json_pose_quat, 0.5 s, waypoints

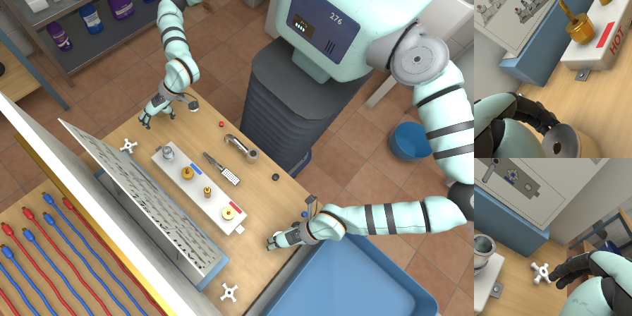R 477 -199 113, 0 0 -100, 94 -35 0, 68, tips 13 -1 104, 20 79 105, 6 80 105. L 452 316 39, 0 0 -100, -93 36 0, 45, tips 13 -8 105, 20 -65 106, 5 -66 106. Base. Camera 653 234 881, -32 -21 -92, -71 70 9
{"right": {"position": [0.477, -0.199, 0.113], "rotation": [0.000, 0.820, 0.572, 0.002], "gripper": 0.068, "thumb": [0.013, -0.001, 0.104], "index": [0.020, 0.079, 0.105], "middle": [0.006, 0.080, 0.105]}, "left": {"position": [0.452, 0.316, 0.039], "rotation": [0.002, -0.566, 0.825, 0.002], "gripper": 0.045, "thumb": [0.013, -0.008, 0.105], "index": [0.020, -0.065, 0.106], "middle": [0.005, -0.066, 0.106]}, "base": [0.000, 0.000, 0.000]}

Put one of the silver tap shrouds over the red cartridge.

{"right": {"position": [0.433, -0.276, 0.081], "rotation": [-0.001, 0.579, 0.816, 0.001], "index": [0.020, 0.080, 0.105]}, "left": {"position": [0.461, 0.293, 0.085], "gripper": 0.026, "thumb": [0.015, -0.032, 0.100], "index": [0.019, -0.054, 0.103], "middle": [0.005, -0.054, 0.103]}, "base": [0.000, 0.001, 0.000]}
